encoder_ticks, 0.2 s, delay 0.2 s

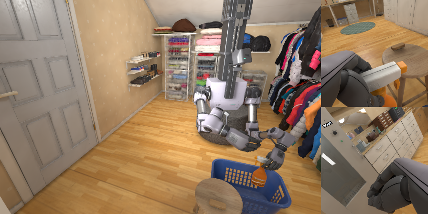R joints 61 2 76 59 -82 43, 705 -75 942, -12 94 -31, 99 13 0, 0, tips 12 41 124, 21 51 125, 5 51 126, -11 51 122, -29 52 109. L joints 17 0 113 35 -98 -1, 505 139 614, -17 -40 -90, -91 41 -1, 24, tips 15 -27 124, 22 -67 126, 5 -66 126, -12 -59 122, -31 -61 109. Torso joints 374. Base. Camera 1335 -499 1394, -92 -4 -40, -4 100 -2
2745,2076,2914,2723,1120,2532,0,12,41,124,21,51,125,5,51,126,-11,51,122,-29,52,109,2241,2044,3329,2442,934,2037,24,15,-27,124,22,-67,126,5,-66,126,-12,-59,122,-31,-61,109,374,0,0,2048

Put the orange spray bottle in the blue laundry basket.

2745,2075,2915,2723,1121,2533,0,13,44,123,21,49,125,5,49,125,-11,51,122,-29,52,109,2048,2097,3374,2521,1024,1933,9,22,-67,106,20,-40,115,5,-52,120,-12,-59,122,-31,-61,109,375,0,0,2048
